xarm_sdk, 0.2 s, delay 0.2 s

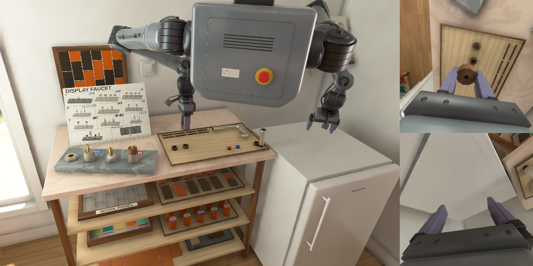R 389 -359 189, 47 0 -88, 0 100 0, 94. L 283 274 160, 0 -1 -100, 85 53 0, 40. Base. Camera -861 -42 766, 86 18 -48, 23 -97 4
right.set_servo_cartesian([389.5, -358.6, 188.5, 179.8, 27.9, 179.7])
right.set_gripper_position(850)
left.set_servo_cartesian([283.0, 274.4, 159.9, -179.9, 0.3, 122.1])
left.set_gripper_position(364)
base.move(0.0, 0.0, 0.0)

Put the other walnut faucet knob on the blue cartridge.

right.set_servo_cartesian([389.4, -358.7, 188.5, 179.8, 27.9, 179.7])
left.set_servo_cartesian([251.1, 371.4, 161.9, -180.0, 0.0, 125.3])
left.set_gripper_position(9)
base.move(0.0, 0.1, 0.0)
